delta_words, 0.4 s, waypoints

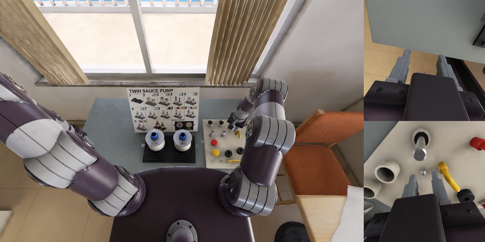R 323 814 450, 0 100 -1, 87 0 -50, 30. L -465 649 263, 1 100 -1, 100 -1 2, 54. Base. Head 0 58. Camera 863, 0 85 53, 100 0 0

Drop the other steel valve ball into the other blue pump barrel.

R left 5 down 25 near 1 tipaway 1 ccw 10 L right 0 B500500500
